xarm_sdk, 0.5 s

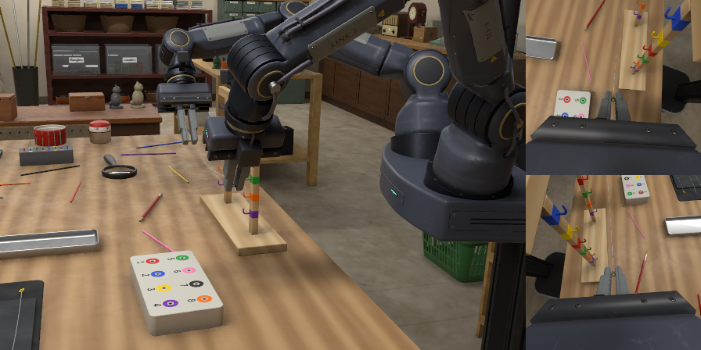R 601 -4 142, -18 62 -76, 96 28 1, 7. L 504 322 147, 14 -48 -87, -96 -29 0, 7. Base. Camera 494 1272 434, -4 -96 -28, -100 3 3
right.set_servo_cartesian([601.0, -4.5, 142.4, 179.6, -40.1, 106.8])
right.set_gripper_position(57)
left.set_servo_cartesian([504.4, 322.5, 146.7, 179.9, -30.1, -73.1])
left.set_gripper_position(56)
base.move(0.0, 0.0, 0.0)

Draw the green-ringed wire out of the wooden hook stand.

right.set_servo_cartesian([620.0, -12.2, 72.7, 180.0, -39.7, 106.5])
right.set_gripper_position(60)
left.set_servo_cartesian([523.5, 314.8, 74.0, 180.2, -30.1, -73.3])
